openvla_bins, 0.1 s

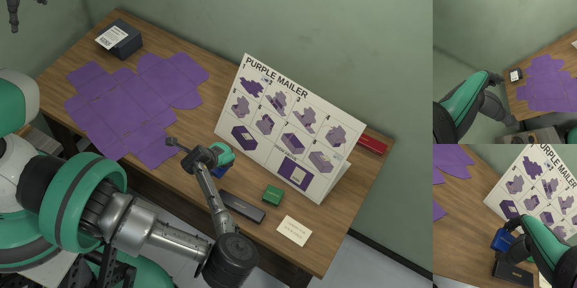R 0 67 1410, 2 54 84, 59 -69 43, 50, tips 15 16 124, 23 81 125, 7 81 125, -10 42 56, -22 42 50. L -485 -337 1204, 0 54 84, -41 77 -50, 96, tips 15 12 123, 21 -106 124, 4 -106 125, -13 -107 122, -28 -104 102. Base. Camera 2103, 0 -54 -84

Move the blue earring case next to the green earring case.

145 129 127 128 129 129 93 128 128 128 128 128 128 128 128 128 128 128 128 128 128 128 128 128 128 128 128 128 255 128 128 128 128 128 128 128 128 128 128 128 128 128 128 128 128 128 128
